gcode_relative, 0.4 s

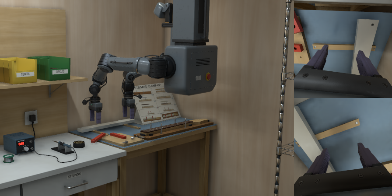R 563 -78 989, 0 0 -100, -98 21 0, 74. L 620 175 989, 0 0 -100, 98 -22 0, 74. Base. Camera -1442 2004 1588, 65 -74 -16, -75 -66 1

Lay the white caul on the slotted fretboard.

T2 G91 G1 X-0.2 Y0.4 Z-0.2
M100 (base) 76.5 -65.7 6.6
